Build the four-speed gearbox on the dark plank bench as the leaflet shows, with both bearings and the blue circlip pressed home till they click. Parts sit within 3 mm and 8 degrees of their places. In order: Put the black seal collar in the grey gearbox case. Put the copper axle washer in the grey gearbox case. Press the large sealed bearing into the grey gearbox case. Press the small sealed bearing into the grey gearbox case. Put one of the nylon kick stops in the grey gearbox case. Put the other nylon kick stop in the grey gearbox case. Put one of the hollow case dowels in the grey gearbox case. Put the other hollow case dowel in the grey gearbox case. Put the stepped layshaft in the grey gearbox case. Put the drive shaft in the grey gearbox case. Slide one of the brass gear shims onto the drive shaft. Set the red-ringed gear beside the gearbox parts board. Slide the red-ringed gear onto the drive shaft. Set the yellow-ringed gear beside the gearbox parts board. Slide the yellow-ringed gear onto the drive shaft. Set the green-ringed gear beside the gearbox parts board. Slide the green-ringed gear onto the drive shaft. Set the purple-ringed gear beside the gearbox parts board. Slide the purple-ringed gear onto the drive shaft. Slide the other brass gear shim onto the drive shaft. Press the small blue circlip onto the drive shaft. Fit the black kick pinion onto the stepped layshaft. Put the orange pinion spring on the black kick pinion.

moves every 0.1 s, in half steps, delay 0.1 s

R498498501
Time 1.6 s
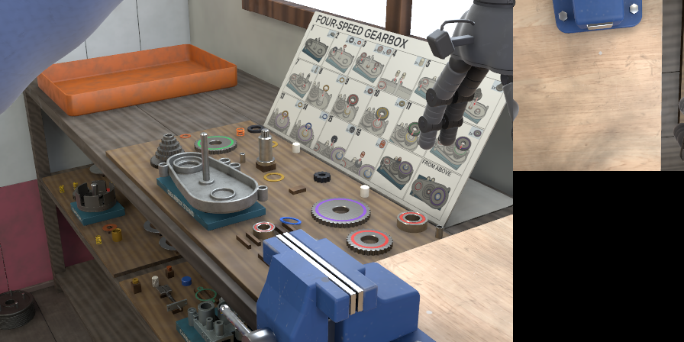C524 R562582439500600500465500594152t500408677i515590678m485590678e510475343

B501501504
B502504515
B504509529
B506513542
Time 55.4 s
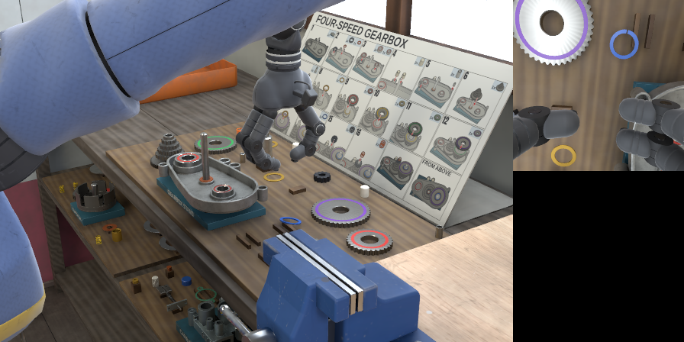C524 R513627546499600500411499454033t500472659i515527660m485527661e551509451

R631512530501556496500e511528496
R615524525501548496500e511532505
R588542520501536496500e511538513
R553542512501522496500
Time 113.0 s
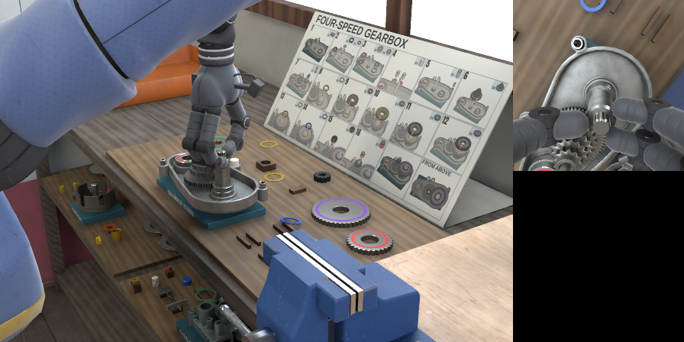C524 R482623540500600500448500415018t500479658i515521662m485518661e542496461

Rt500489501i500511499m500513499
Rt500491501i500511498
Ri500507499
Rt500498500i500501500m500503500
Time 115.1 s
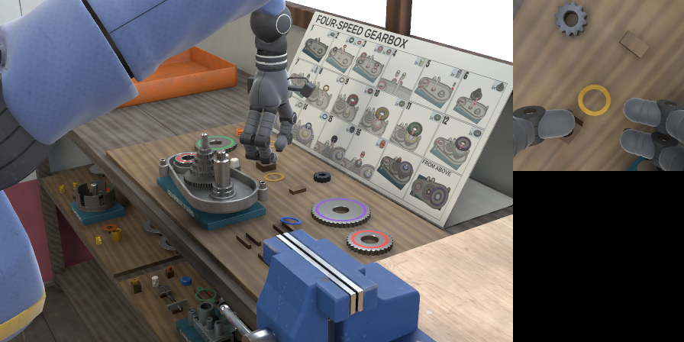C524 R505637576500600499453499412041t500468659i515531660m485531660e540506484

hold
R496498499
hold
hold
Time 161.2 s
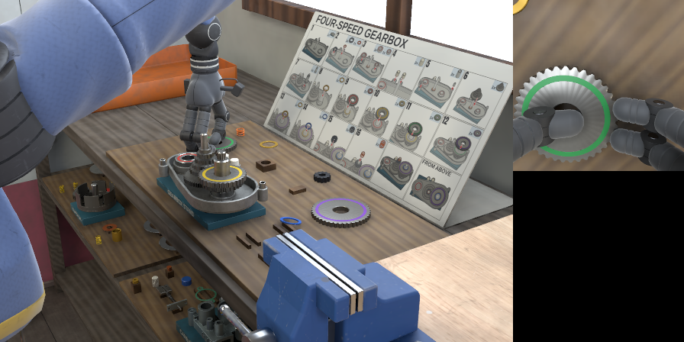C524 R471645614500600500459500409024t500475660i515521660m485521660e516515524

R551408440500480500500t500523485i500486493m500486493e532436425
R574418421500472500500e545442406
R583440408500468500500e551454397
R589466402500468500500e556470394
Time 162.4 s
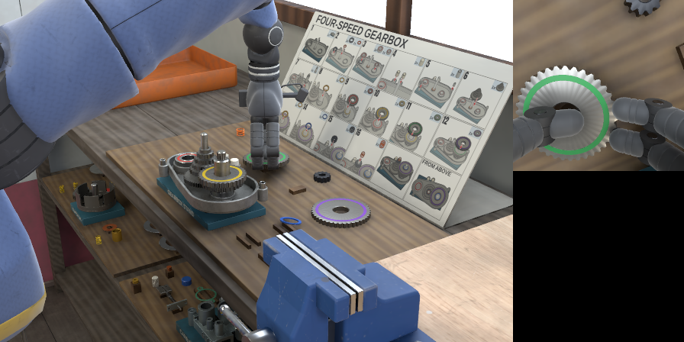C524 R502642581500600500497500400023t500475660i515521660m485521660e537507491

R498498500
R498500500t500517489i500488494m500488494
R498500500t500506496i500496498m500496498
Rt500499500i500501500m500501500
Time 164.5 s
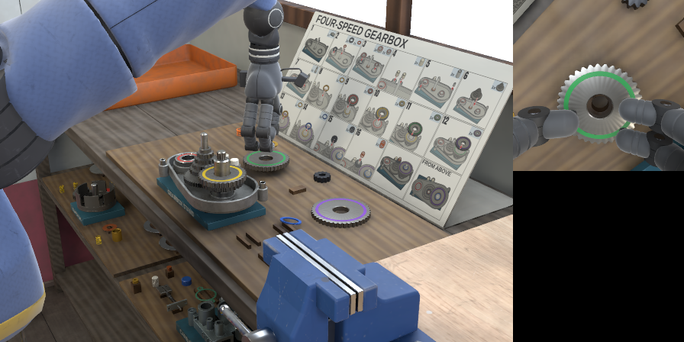C524 R502635588500600500471500404033t500471658i515527660m485527661e534506494

Rt500491504i500513508m500512507
Rt500486513i500520518m500519517
Rt500475517i500520515m500520515
Rt500476513i500520510m500521510
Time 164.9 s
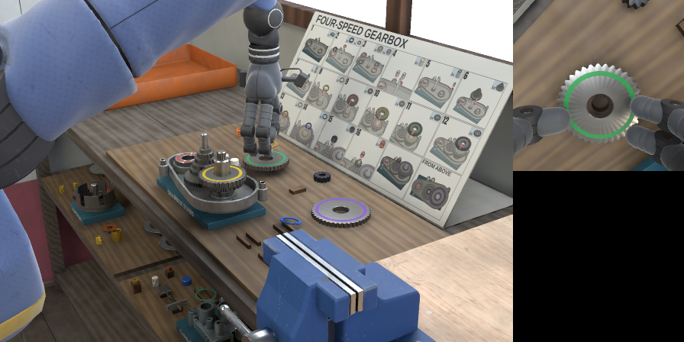C524 R502635589500600500471500404060t500460667i515543672m485542672e534506494

Ri500513503
hold
Rt500498500
hold
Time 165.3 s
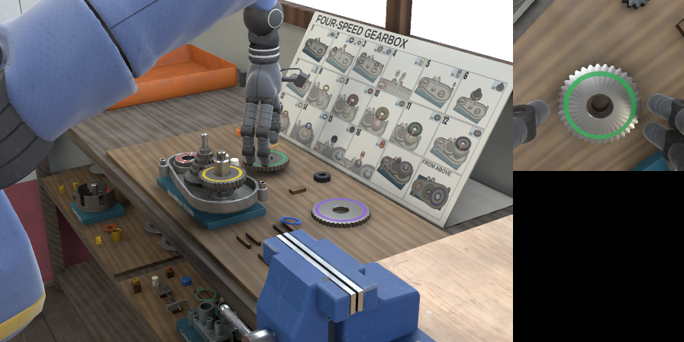C524 R502635588500600500471500404097t500439677i515558678m485558678e534506494

hold
R498498500
R498506500
R497514497
R497518497
R498516500
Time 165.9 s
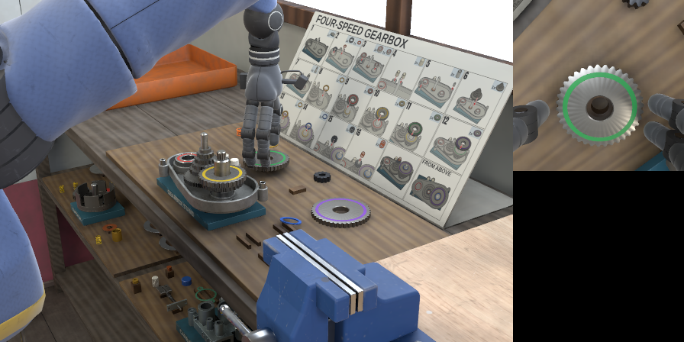C524 R502637588500600500471500404097t500439677i515559678m485559678e535507494

R498516500
R498516500
hold
hold
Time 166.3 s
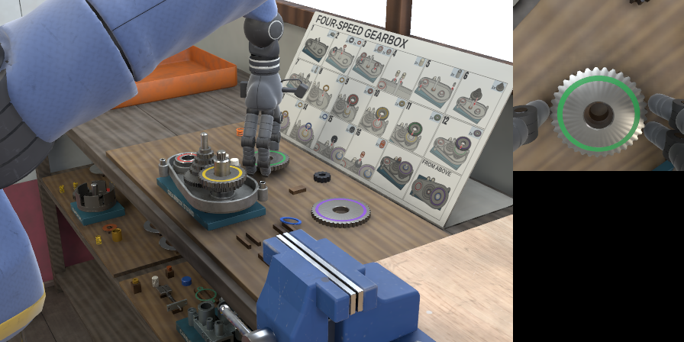C524 R502641588500600500471500404097t500439677i515559678m485559678e536509495

hold
hold
Rt500505500i500496500m500496500
Rt500506500i500495500m500495500
Ri500495500m500495500
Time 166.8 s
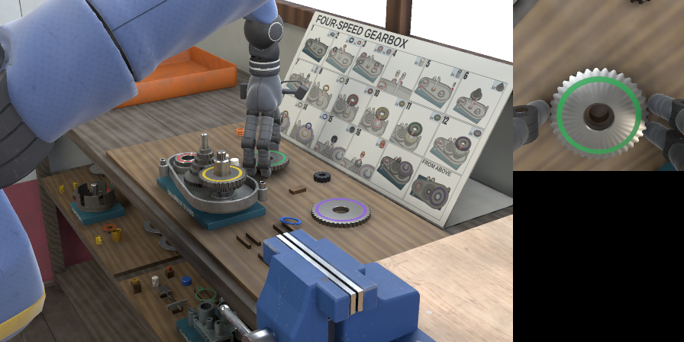C524 R502641588500600500471500404094t500441677i515557678m485557678e536509495

Rt500503500i500495500m500495500
R496498499t500497500i500495500m500495500
Rt500498500i500499500m500499500
Rt500505500i500496500m500496500
Rt500513500i500491500m500491500
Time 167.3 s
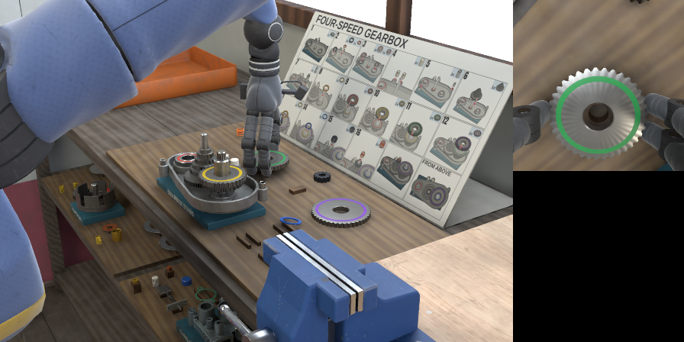C524 R502641588500600500471500404087t500443677i515553678m485553678e536509495

R498494501t500517499i500487499m500488499
R498476500m500488499
R495450495t500517498i500485499m500485499
R490420481e492454472
R482400463
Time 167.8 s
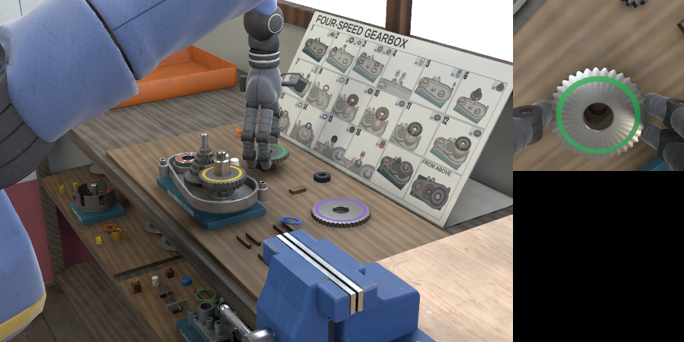C524 R502635587500600500471500404084t500445677i515552678m485551678e535507494

R473400440m500486499
R467414422
R462430409e507460428
R457438404e507464426
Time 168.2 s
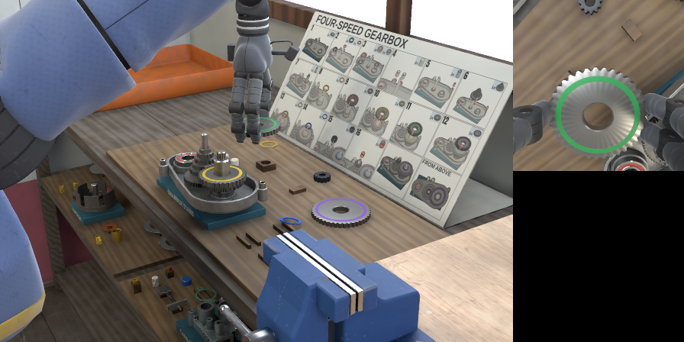C524 R496617574500600501471501404084t500445677i515552678m485551678e536496481

R454446399e509472424
R453454395e510480422
R453468395e511488427
R455488401e513498437
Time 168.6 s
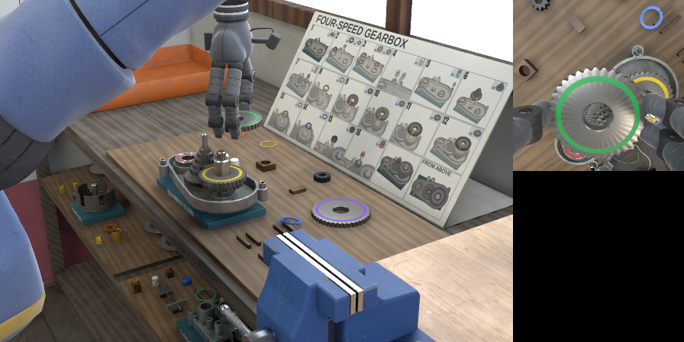C524 R487607552501600502471502404084t500445677i515552678m485551678e537488463

R467518429e514512464
R480538461
R489530485
R495508497
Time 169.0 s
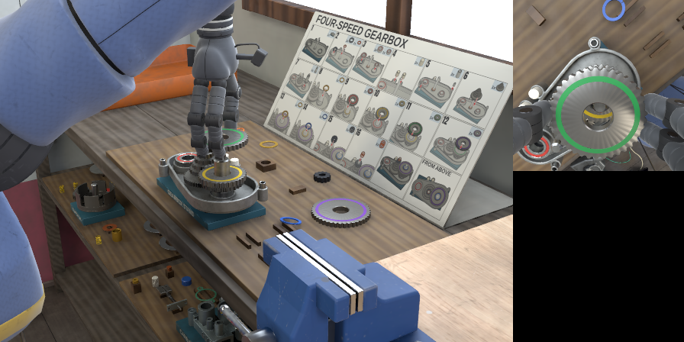C524 R482612539500600501472501404084t500445677i515552678m485551678e540490455

R496496499
hold
R498498500
R498508500
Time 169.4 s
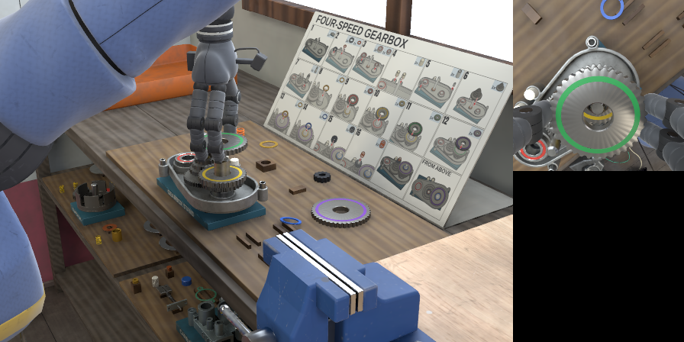C524 R482612539500600500472500404084t500445677i515552678m485551678e540490456

R498520500
R499524498
R498522500
R496522499
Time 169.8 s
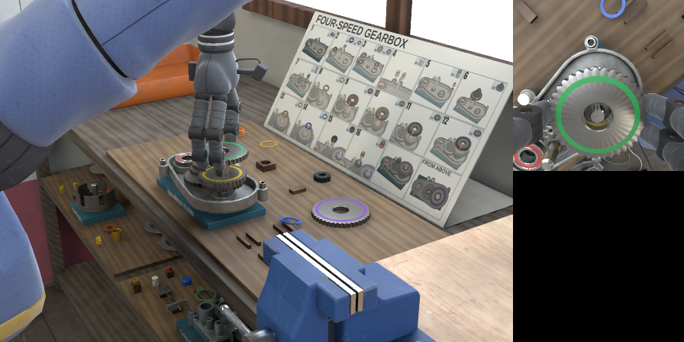C524 R482617539500600500472500404084t500445677i515552678m485551678e542493457

R496524499e506514510
R498526500
R496524499
R496514499
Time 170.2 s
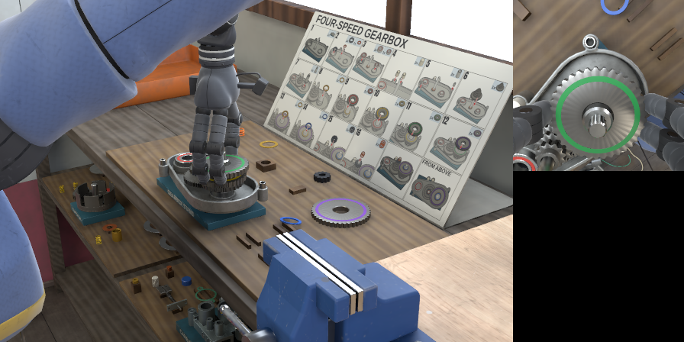C524 R482624539500600500472500404084t500445677i515552678m485551678e543496460

R498502500
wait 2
R496500499t500509500i500493500m500493500
Rt500501500i500500501m500500501
Rt500499500i500502500m500502500
Rt500497500i500503500m500503500
R498498500t500496500i500503500m500504500
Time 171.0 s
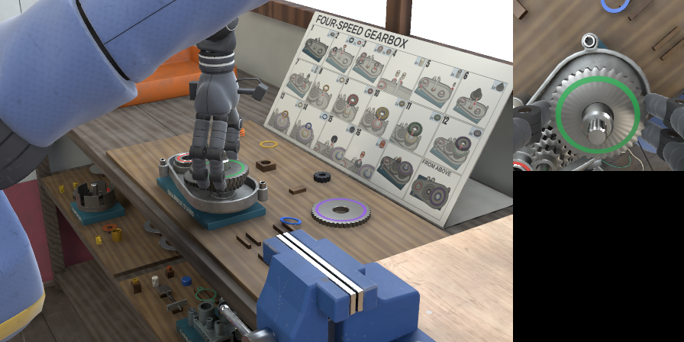C524 R482625539500600500472500404087t500443677i515553679m485552679e544498461

Rt500496500i500504500m500504500
Rt500498500i500504500m500504500
hold
R496486499t500501500
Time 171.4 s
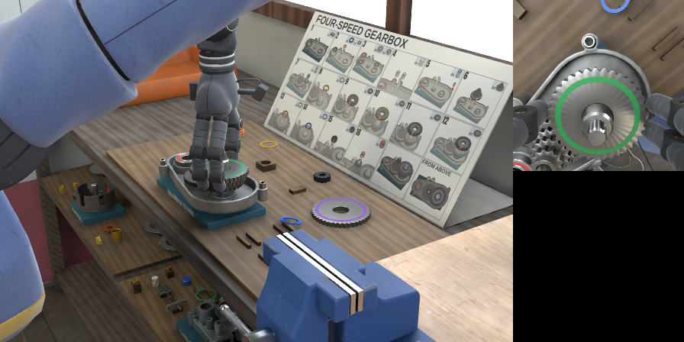C524 R482625539500600500472500404096t500439677i515558678m485557679e544498461

R496464499
R496458499
R498474501
hold
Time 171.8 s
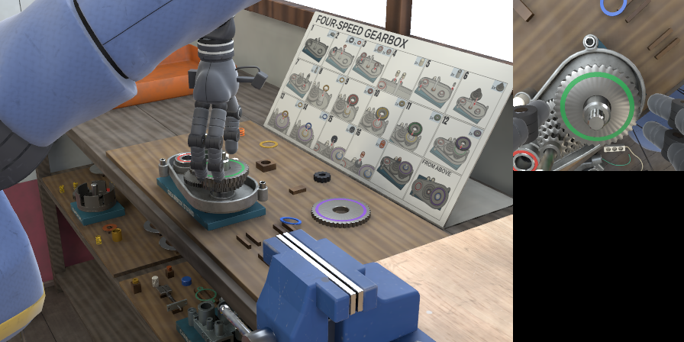C524 R482620539500600501472501404096t500440677i515558678m485558679e543495459

hold
R498498500
R507488496t500509500i500492500m500493500
R529474490t500512500i500489500m500489500e503494462
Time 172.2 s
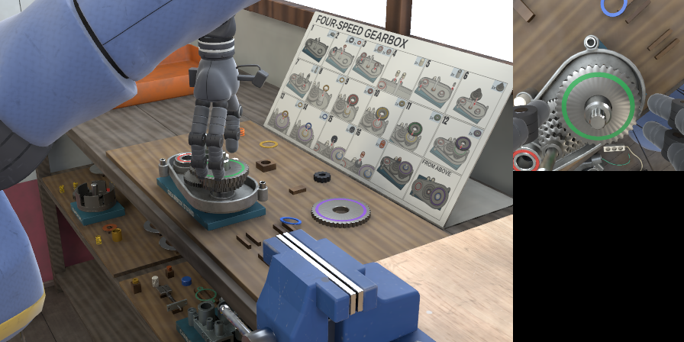C524 R482619539500600500472500404095t500440677i515558678m485558679e543495458

R561480483t500511499i500489499m500489498e510502441
R596506475t500510493i500488492m500489492e525528426
R618530470t500511487i500488486m500488485e535548420
R627542468t500512484i500488484m500488484e532554425
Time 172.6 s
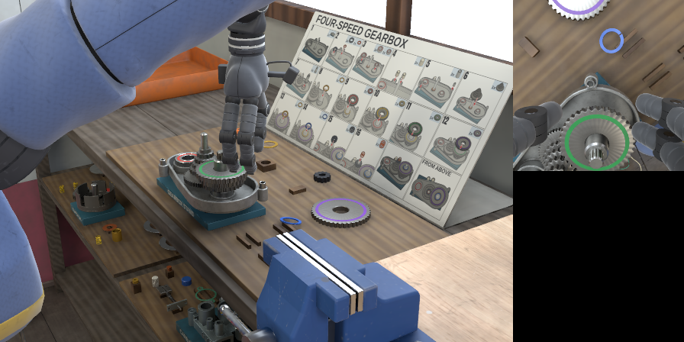C524 R498618535499600500472500404066t500455673i515543674m485543674e545496447

R625546467t500511488i500490489m500489489e528554431
R620552468t500507493i500496494m500497495e524554440
R600560474t500504498i500497498m500497499
R570572481t500502499i500496499m500497499
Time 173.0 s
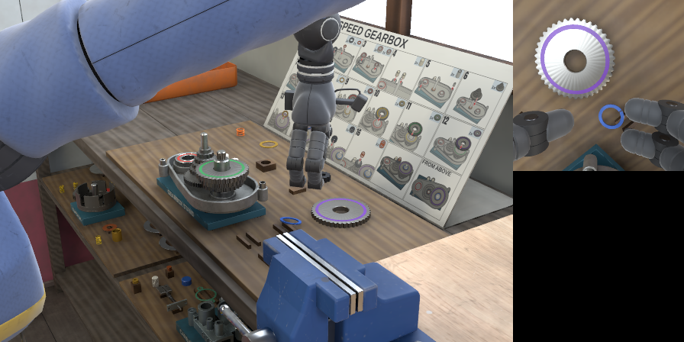C524 R524629529498600500472500404042t500467659i515532660m485532660e551507432

R537560490t500500503i500499500m500498500
R513530497t500497505i500495499m500495499
Rt500502500i500498500m500498500
Rt500505496i500498499m500498499
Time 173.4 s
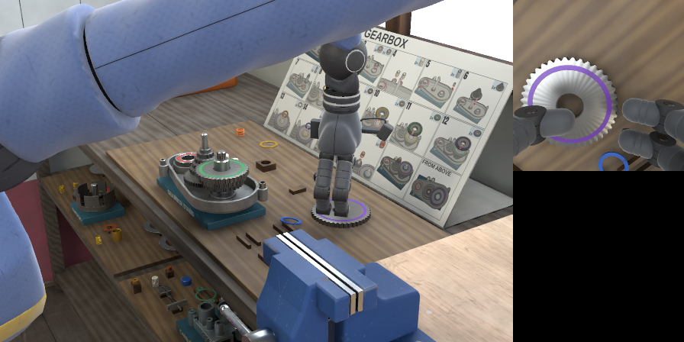C524 R532640527499600500472500404039t500467662i515529660m485529660e555515429

Rt500503497i500500501m500501500
hold
hold
R498514500
R499530498
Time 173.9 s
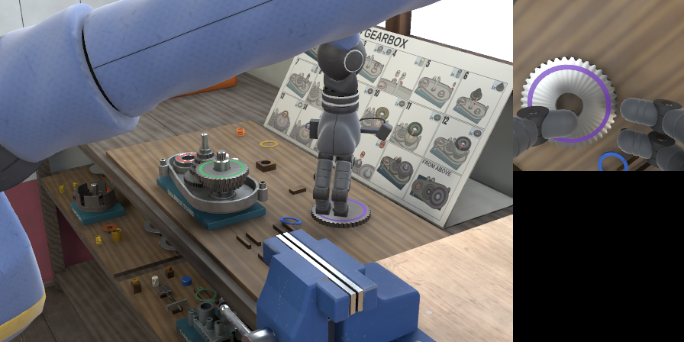C524 R532639527500600500472500404036t500470659i515528661m485529660e555515429

R499534498
R496526499
R496514501e508524502
Re504516499
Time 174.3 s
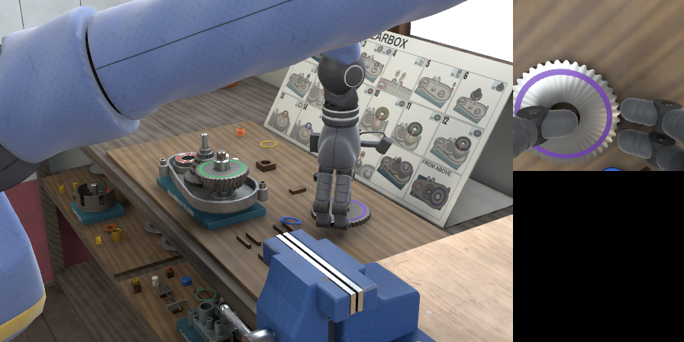C524 R532646526500600500471500404036t500470659i515528661m485529660e556518430

hold
R496500499498500500500
Rt500503501i500495500m500496501
Rt500504500i500494499m500495500
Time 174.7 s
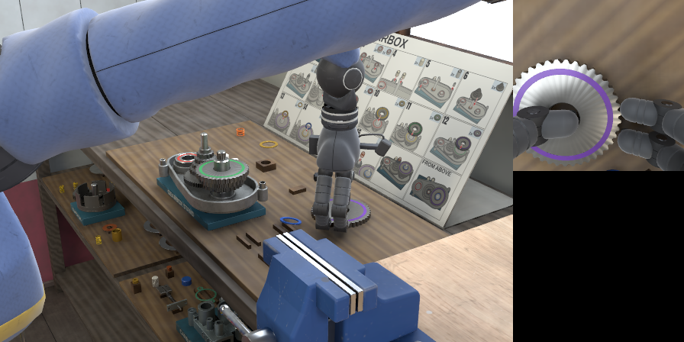C524 R532646527500600501471501404035t500471658i515528661m485529660e556520430

Rm500495500
Rt500499500i500499500m500495500
Rt500506497i500494497m500495498
Rt500514494i500488495m500489495
R498500500t500520490i500483492m500485492
hold
